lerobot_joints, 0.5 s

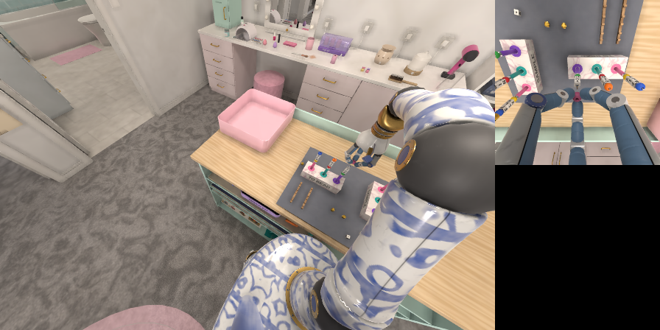R joints -26 22 -25 94 10 65 -60, 520 52 212, 1 0 -100, 52 86 0, 11, tips 0 -13 146, 11 6 146, -12 7 146. Torso joints 504. Base. Camera 0 190 716, 47 31 -83, 55 -83 0
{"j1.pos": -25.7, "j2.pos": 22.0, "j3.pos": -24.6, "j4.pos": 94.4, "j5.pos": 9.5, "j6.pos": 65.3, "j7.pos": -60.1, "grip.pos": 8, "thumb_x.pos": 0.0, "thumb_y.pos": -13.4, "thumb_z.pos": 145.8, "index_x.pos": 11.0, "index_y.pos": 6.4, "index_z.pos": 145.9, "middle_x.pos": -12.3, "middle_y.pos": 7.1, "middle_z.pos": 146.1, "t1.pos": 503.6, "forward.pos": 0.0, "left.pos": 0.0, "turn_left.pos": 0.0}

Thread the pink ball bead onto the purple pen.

{"j1.pos": -25.6, "j2.pos": 22.4, "j3.pos": -24.5, "j4.pos": 94.7, "j5.pos": 9.6, "j6.pos": 64.7, "j7.pos": -60.1, "grip.pos": 0, "thumb_x.pos": 0.0, "thumb_y.pos": -10.3, "thumb_z.pos": 144.2, "index_x.pos": 6.3, "index_y.pos": 3.7, "index_z.pos": 143.7, "middle_x.pos": -7.7, "middle_y.pos": 4.4, "middle_z.pos": 143.2, "t1.pos": 503.6, "forward.pos": 0.0, "left.pos": -0.1, "turn_left.pos": 0.0}
